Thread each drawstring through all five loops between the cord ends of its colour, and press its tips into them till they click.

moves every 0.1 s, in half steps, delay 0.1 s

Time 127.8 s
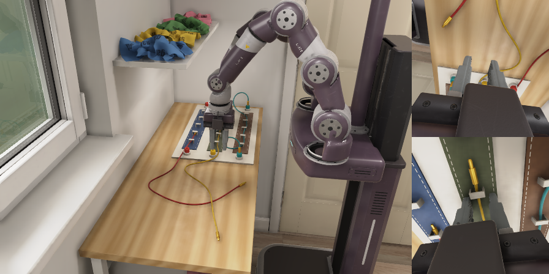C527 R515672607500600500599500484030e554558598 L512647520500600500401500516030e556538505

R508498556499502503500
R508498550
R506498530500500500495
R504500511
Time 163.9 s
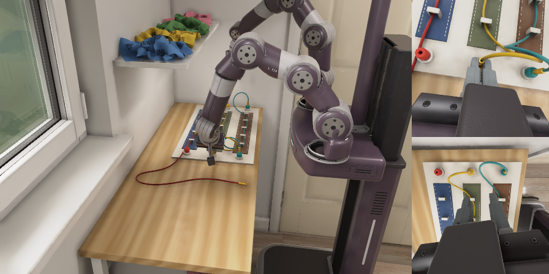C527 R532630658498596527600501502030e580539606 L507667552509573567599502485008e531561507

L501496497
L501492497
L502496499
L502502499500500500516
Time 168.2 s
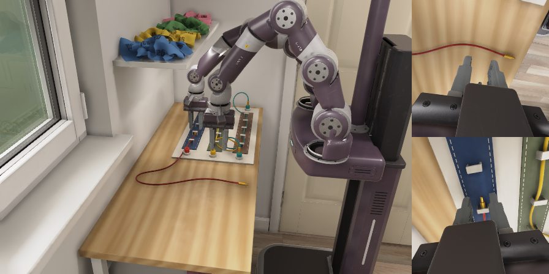C527 R489667603498600500599502485030e543566595 L512647520500600500599500484030e556537505

R501518497
R504508499500500500500
hold
hold
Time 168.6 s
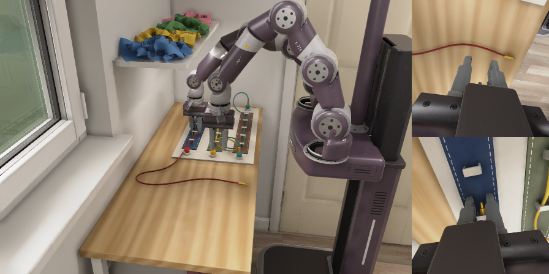C527 R489672602500600500599500484020e541569596 L512647520500600500599500484030e556537505

R500498500500500500480
R500496500
hold
hold
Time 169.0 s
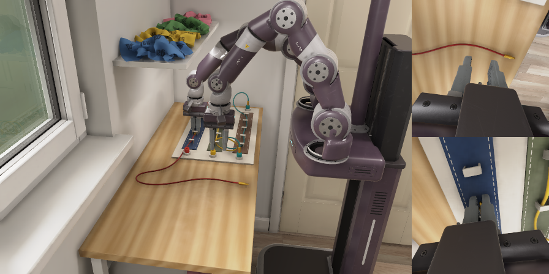C527 R489672602500600500599500484008e541569596 L512647520500600500599500484030e556537505

R505498515
R509498545
R510498549
R508498529
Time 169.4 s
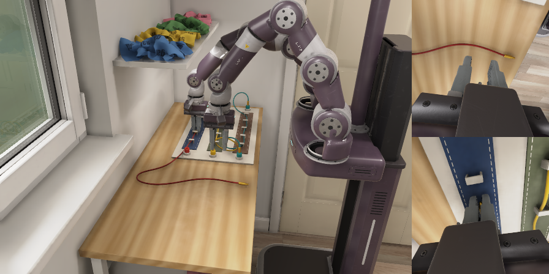C527 R490672607500600500599500484008e542569598 L512647520500600500599500484030e556537505

R503498509502500499510
R502498499502500499506
hold
hold
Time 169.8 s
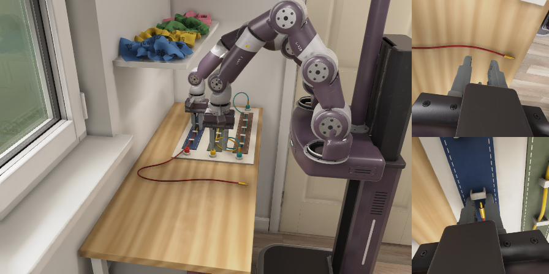C527 R490672611500600500599500484017e542569600 L512647520500600500599500484030e556537505

R499498484
R493500454
R493500449
R496498470
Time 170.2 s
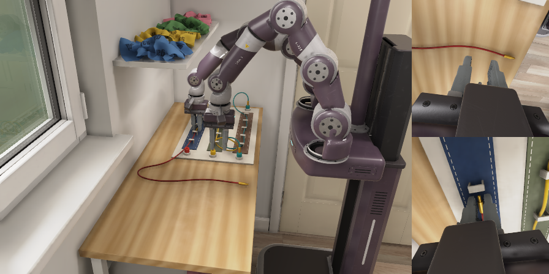C527 R490672606500600501599500484014e542569597 L512647520500600500599500484030e556537505

R501498489498500501486
hold
R504496518
R509496545
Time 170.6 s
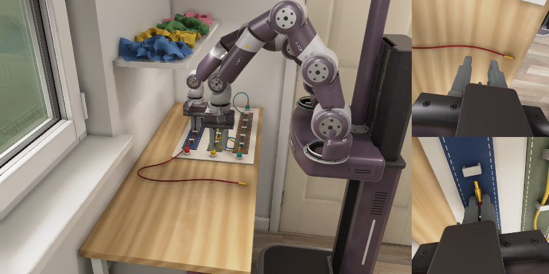C527 R489672602500600500599500484008e541569596 L512647520500600500599500484030e556537505

R510498549
R508498529
R503498509502500499510
R502498499502500499506
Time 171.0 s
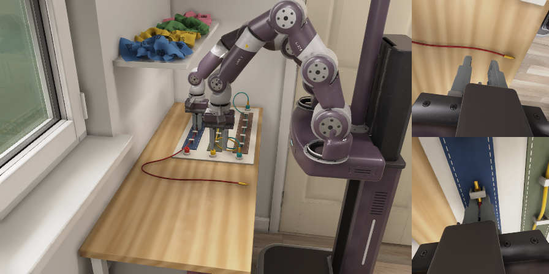C527 R490672611500600500599500484008e542569600 L512647520500600500599500484030e556537505

hold
R501500497
R499500484
R493498456
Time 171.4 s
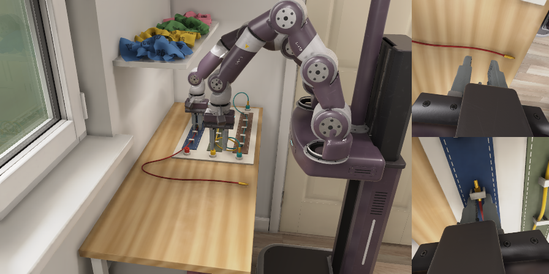C527 R490672611500600500599500484014e542570600 L512647520500600500599500484030e556537505

R493498449
R498498469
R501498489499500503486
hold
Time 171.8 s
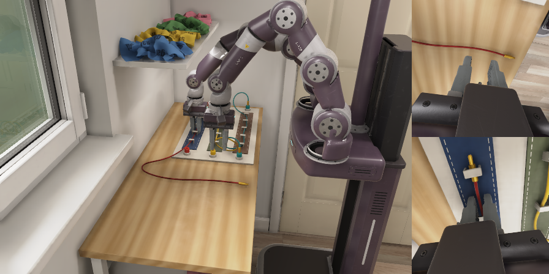C527 R489672602500600501599500484014e541569596 L512647520500600500599500484030e556537505

R505496515500500500500
R509496539
R508498544
R505498526
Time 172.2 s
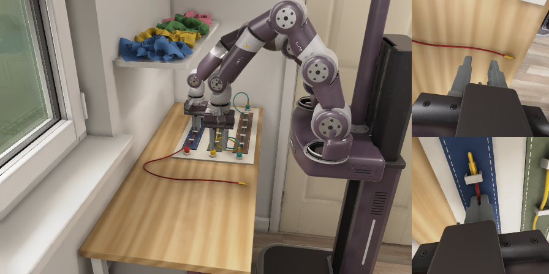C527 R490672606500600500599500484004e542569598 L512647520500600500599500484030e556537505

R503498508500500500526
hold
hold
R502498499
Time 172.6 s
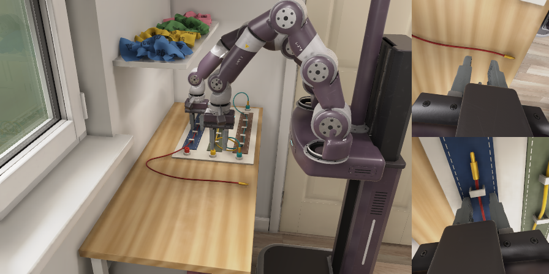C527 R490672610500600500599500484030e542569600 L512647520500600500599500484030e556537505

hold
hold
R503476501
R503454508501500504500
R507454533503500514500
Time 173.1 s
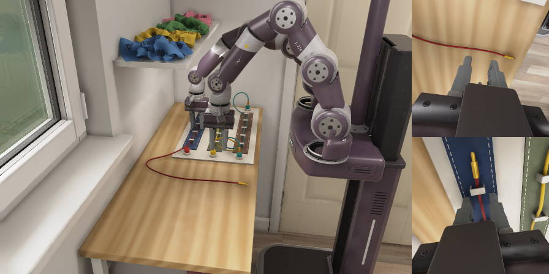C527 R490668610499600500599501484030e543568600 L512647520500600500599500484030e556537505

R513470557503500522500
R510496549502500518500
R506516530501500510500
R502516512
